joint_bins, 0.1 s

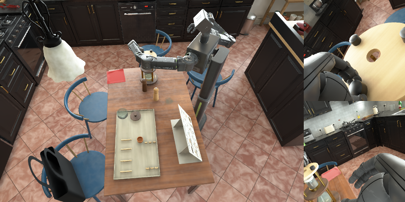R joints -49 43 67 130 120 -67 22, 301 -343 448, 8 86 -50, 100 -9 0, 27, tips 13 20 105, 18 59 106, 3 59 106, -11 60 102, -23 61 92. L joints 92 36 -100 72 126 -62 -63, 578 126 346, 0 2 -100, -2 100 2, 18, tips 14 -24 104, 20 -55 105, 6 -55 105, -8 -35 47, -18 -34 43. Torso joints 863. Base. Camera -268 1220 1516, 32 -49 -81, -84 -55 0

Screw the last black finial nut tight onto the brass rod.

128 128 128 128 128 128 128 86 128 128 128 128 128 128 128 128 128 128 128 128 128 128 128 128 128 129 128 127 126 125 9 128 128 128 128 128 128 128 129 128 128 128 128 128 128 128 128 128 128 128
